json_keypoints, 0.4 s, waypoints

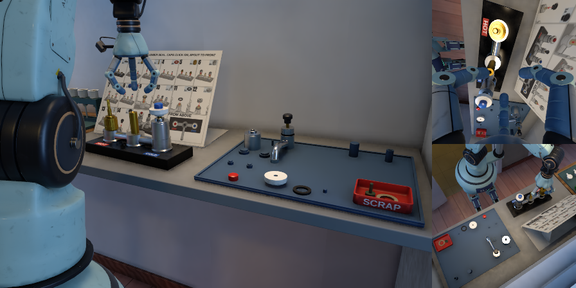R 391 208 172, 0 1 -100, 96 -30 -1, 57, tips 0 -36 138, 32 18 138, -32 18 138. Base. Camera -257 -404 308, 83 46 -32, 48 -88 -2
{"arm": {"points": [391.5, 206.7, 291.8, 354.4, 219.4, 172.1, 427.8, 196.7, 171.6], "thumb": [0.0, -36.1, 138.0], "index": [31.6, 18.3, 138.1], "middle": [-31.6, 18.5, 137.9]}, "base": [0.0, 0.0, 0.000]}

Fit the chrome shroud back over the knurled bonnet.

{"arm": {"points": [454.5, 64.7, 273.0, 417.2, 57.9, 153.0, 492.1, 72.3, 153.1], "thumb": [0.0, -36.2, 138.0], "index": [31.8, 17.9, 138.4], "middle": [-31.5, 18.4, 138.0]}, "base": [-0.1, 0.0, 0.000]}
